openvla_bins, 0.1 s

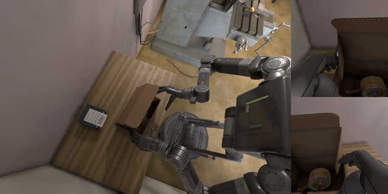R 81 21 743, -64 58 51, -66 -75 3, 96, tips 15 -12 123, 21 97 126, 4 106 125, -12 107 122, -28 105 102. L -14 172 675, -24 -26 93, 97 1 26, 89, tips 15 6 124, 21 -98 126, 4 -99 125, -13 -99 122, -27 -98 106. Base. Camera 869, 10 -33 -94

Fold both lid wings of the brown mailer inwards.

131 129 132 132 129 123 255 128 128 128 128 127 129 128 128 128 128 128 128 128 128 128 129 131 131 127 128 130 235 128 128 128 128 128 128 128 128 128 128 128 128 128 128 128 128 128 128
